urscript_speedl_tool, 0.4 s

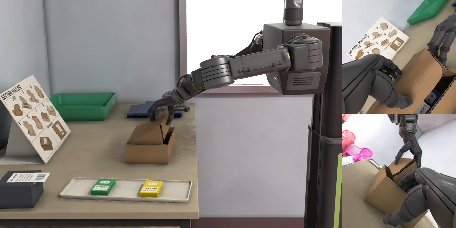R -33 564 1960, -14 78 -62, -14 -63 -76, 62, tips 12 2 105, 18 76 105, 3 77 105, -11 78 102, -23 77 91. L -49 497 1837, -21 97 9, 90 23 -36, 48, tips 12 -9 104, 17 -70 105, 3 -70 105, -10 -70 102, -23 -72 92. Base. Camera 1425, 0 25 97, 100 2 0

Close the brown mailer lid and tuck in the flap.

speedl(in_tool([0.000, 0.000, 0.000, 0.00, 0.00, 0.00]), a=5) # right
rq_move(104) # right
set_thumb([0.000, 0.000, 0.000]) # right
set_index([0.000, 0.000, 0.000]) # right
set_middle([0.000, 0.000, 0.000]) # right
set_ring([0.000, 0.000, 0.000]) # right
set_little([0.000, 0.000, 0.000]) # right
speedl(in_tool([0.000, 0.035, 0.041, 0.32, 0.00, 0.00]), a=5) # left
rq_move(110) # left
set_thumb([0.002, 0.007, 0.001]) # left
set_index([0.000, -0.004, 0.002]) # left
set_middle([0.000, -0.007, 0.000]) # left
set_ring([0.000, -0.005, 0.000]) # left
set_little([0.000, -0.006, 0.000]) # left
set_base([0.000, 0.000, 0.000])
